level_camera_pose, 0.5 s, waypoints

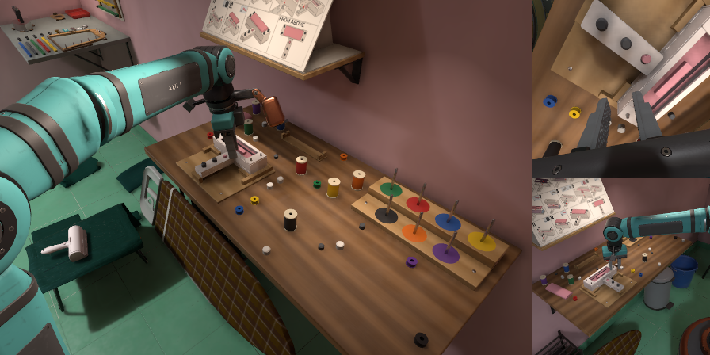R -100 498 729, 12 99 0, 0 0 100, 29. Camera 588, -2 63 78, 100 3 0
R475625432512599500500500600029

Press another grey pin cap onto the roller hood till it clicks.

R500630429533594500501500600029
